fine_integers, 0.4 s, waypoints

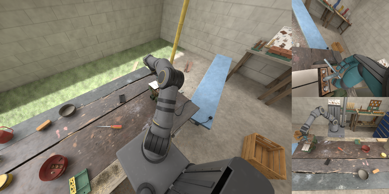R 376 -344 1016, 1 0 -100, -82 -58 -1, 25, tips 13 20 104, 20 58 105, 5 58 105. Base. Head -38 52. Camera -1 111 1560, 49 -39 -78, -62 -78 0
37644,-34401,101578,-27818,14429,-118,2477,1284,2044,10407,2015,5765,10510,532,5797,10516,0,0,0,-6689,8994

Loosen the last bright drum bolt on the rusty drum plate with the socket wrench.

37617,-34204,101498,-26828,16347,-8,1875,1289,2673,10325,1909,5367,10412,532,5409,10412,19,-2,1,-6675,8993
